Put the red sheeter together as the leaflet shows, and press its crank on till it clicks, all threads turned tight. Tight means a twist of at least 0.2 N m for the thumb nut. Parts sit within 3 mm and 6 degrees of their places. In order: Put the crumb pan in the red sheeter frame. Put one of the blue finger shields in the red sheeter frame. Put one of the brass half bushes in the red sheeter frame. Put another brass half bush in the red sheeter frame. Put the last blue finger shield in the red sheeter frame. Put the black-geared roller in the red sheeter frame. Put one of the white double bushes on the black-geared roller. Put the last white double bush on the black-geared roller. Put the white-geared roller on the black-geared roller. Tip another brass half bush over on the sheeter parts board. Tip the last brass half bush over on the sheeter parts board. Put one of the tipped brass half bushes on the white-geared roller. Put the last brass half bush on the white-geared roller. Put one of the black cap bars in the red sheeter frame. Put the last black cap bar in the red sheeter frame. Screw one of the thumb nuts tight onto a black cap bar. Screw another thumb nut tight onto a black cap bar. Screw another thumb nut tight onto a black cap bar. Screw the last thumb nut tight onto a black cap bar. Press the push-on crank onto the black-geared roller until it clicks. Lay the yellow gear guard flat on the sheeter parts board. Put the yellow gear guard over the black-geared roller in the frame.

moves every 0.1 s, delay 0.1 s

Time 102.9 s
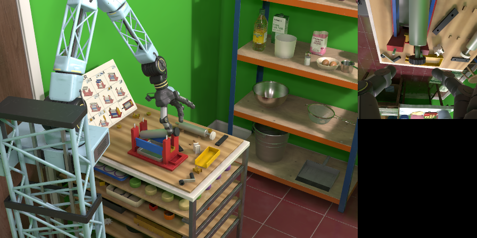C530 R492782722533593488545496589073t500444676i530624657m500540678r470624657e412619706

Rt500510500
Rt500506500
Rt500504499i500498501m500491498r500498502
Ri500501500m500499500r500501500
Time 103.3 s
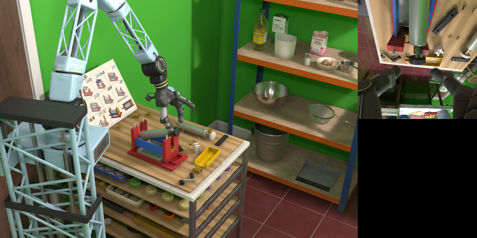C530 R492782722533593488545496589062t500454676i530624657m500539678r470624657e412619706

R500504500t500504499m500501500
R500510501t500504500m500504501
R499515501499499501500
R499517501
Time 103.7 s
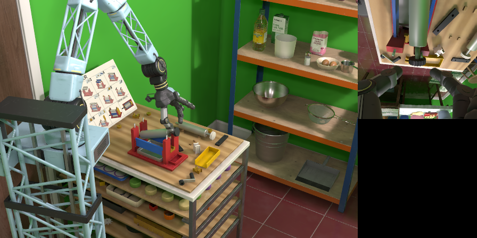C530 R492784722533593488545496589057t500457675i530624657m500537678r470625656e413620708

R499516501
R499514501
R499509500
hold
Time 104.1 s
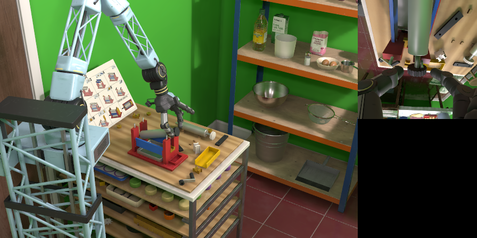C530 R491790722533594487544497590055t500459676i530624657m500538678r470625656e415624713

hold
hold
hold
Rt500503500m500497500
R500500500t500506500m500493500
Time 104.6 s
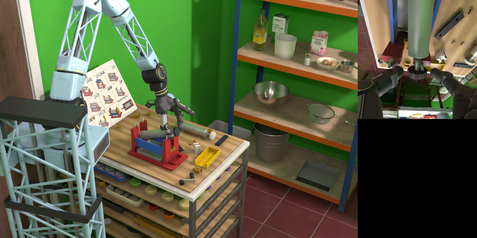C530 R491791722533594487544497590055t500459676i530624657m500538678r470625656e415625713

Rt500510500m500490500
Rt500511500m500495500
Rt500505500m500495500
Rt500500501m500499500
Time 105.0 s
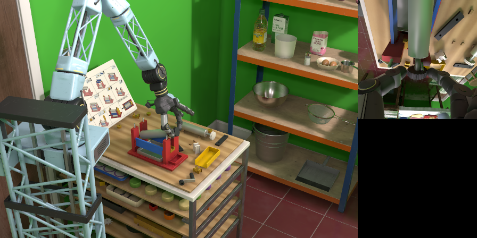C530 R491791722533594487544497590040t500467676i530624657m500530678r470625656e415625713

Rt500504498i500498502m500489497r500498502
Rt500511496i500494505m500480493r500494505
Rt500517494i500493506m500473490r500492507
Ri500492506r500493506
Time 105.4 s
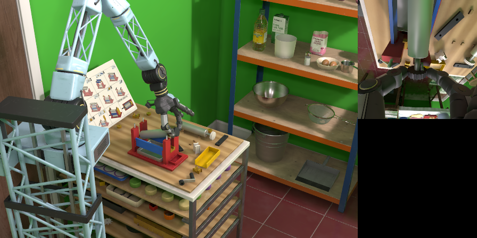C530 R491791722533594487544497590036t500469675i530621660m500528677r470622660e415625713

Rt500517495i500492506r500492506
Ri500492506r500492506
Ri500492505r500492506
Ri500492505r500492505
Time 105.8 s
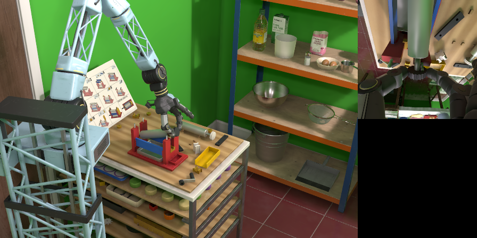C530 R491791722533594487544497590035t500469675i530612667m500527677r470612667e416625714

Ri500492505r500495504
Ri500492505
R499497500499500499500i500492504r500497502
R499496500499501499500i500493504r500498501
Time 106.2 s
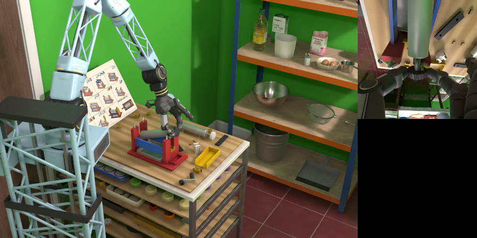C530 R491791722533594487544497590035t500469675i530602673m500527677r470607671e416625714

R497496497500503499500
R495497493500505499500i500496502
R493498490500507500500i500498501r500498501
R493500489500507500500
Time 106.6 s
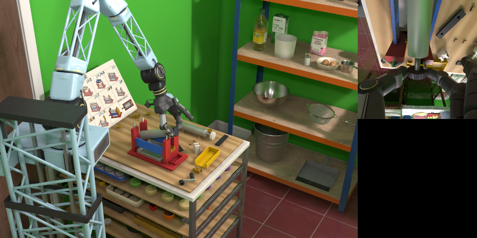C530 R490790720533593485548497587035t500469675i530596676m500527677r470604672e413625714

R496504491501506502500
R498509492502504504500i500499500m500474491r500497501
R500513495504502506500
R501515498505501507500
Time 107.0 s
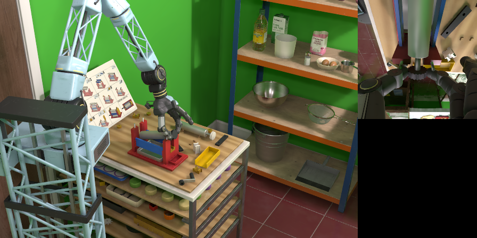C530 R489792717529594484555497584035t500470675i530595676m500528678r470601674e416625713

R503515499505500507500r500496502e537501484
R502515500506500507500e535503485
R501516499505500507500e535504484
R501514499505501506500
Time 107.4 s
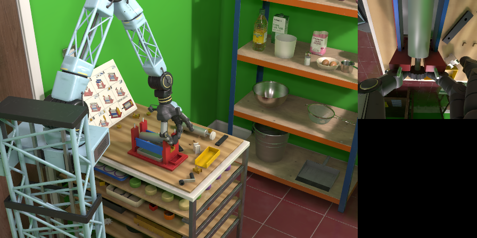C530 R490798716519598490555497584035t500470675i530595676m500528678r470597675e430625707

R500515500505501505500
R500514501505501505500
R499511501504501504500
R499510500504501504500
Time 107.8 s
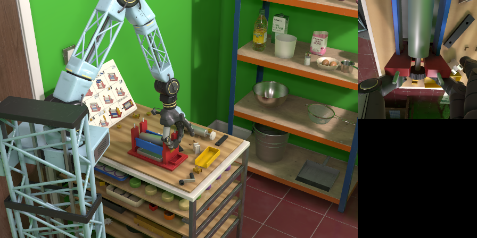C530 R491804715511599496555498584035t500470675i530595676m500528678r470597676e443627700

R499509500503501503500
R500509499503501504500
R501509499503501504500
R502508499503501504500
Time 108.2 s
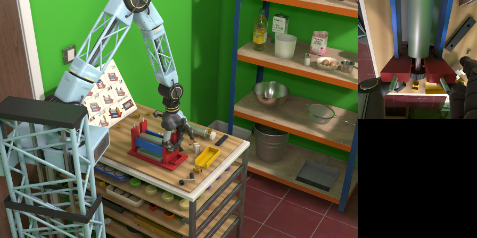C530 R491808715505600499555498583035t500470675i530595676m500528678r470597676e452629695

R502506499503500503500
R501505499503500502500
R501503499
R501500499
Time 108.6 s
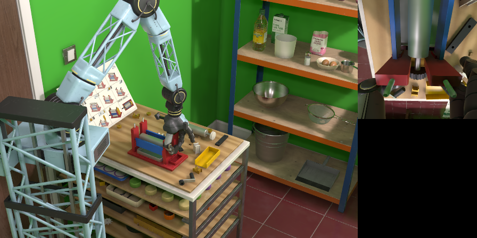C530 R491810715501600503556497583035t500470675i530595676m500528678r470597676e460632690

hold
R500499500500500501500
hold
hold
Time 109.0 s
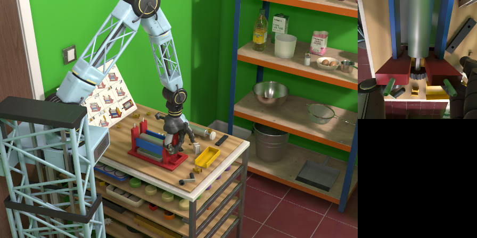C530 R491810715500600503556497583035t500470675i530595676m500528678r470597676e461632689

hold
R500501500t500509498m500485496r500499500
Rt500501500m500498500r500499500
Rt500499500m500501500r500501500
Rr500501500
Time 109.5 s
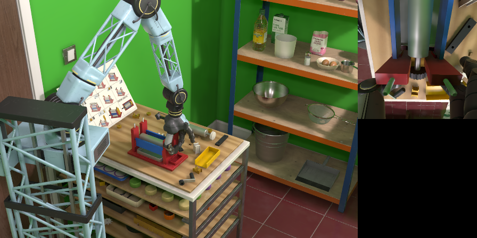C530 R492810715500600503556497583037t500469676i530595676m500529678r470596676e461632688

Rt500499500
Rm500501500
Rt500496500m500504500
Rt500492500i500515492m500509500r500513492
Rt500492500i500517491m500507500r500516490
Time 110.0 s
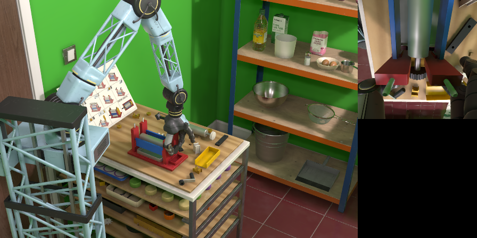C530 R492811715500600503556497583041t500467676i530595676m500531678r470597676e461632688

Rt500495500i500517490m500504500r500516490
Rt500498500i500516489r500515489
Ri500513490r500512491
Ri500510492r500509493
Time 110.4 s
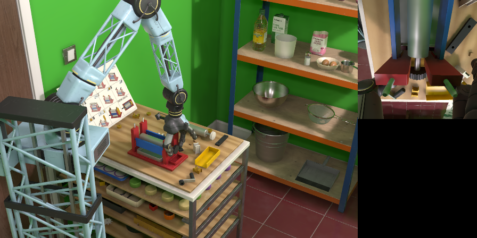C530 R492811715500600503556497583054t500460676i530614665m500538678r470615665e461632688

Rr500505496
hold
Ri500501499r500501499
Rr500501499
R500499500t500501500m500499500
R500492499t500505500m500495500
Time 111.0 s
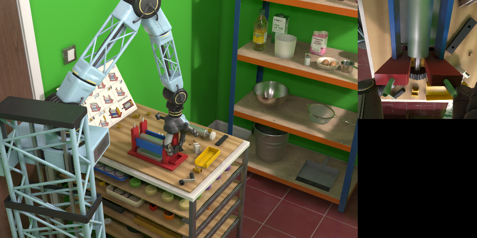C530 R492811715500600503556497583054t500460676i530624657m500538678r470624657e461632688

R500484499
R500474500t500505500m500495500
R500467501t500505500m500495500
R504464504500503500500t500505500m500495500
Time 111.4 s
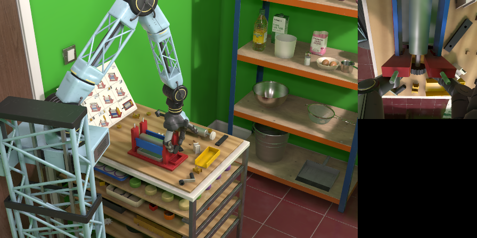C530 R492805715500600503556497583045t500464676i530625657m500533678r470625657e458628686

R509465508500508500500t500502499m500496499
R519471517500515499500t500510498i500496504m500486496r500495504
R528479526500522499500t500502500i500500499m500499500r500501500
R535494532500527499500t500505499i500498502m500493498r500498502
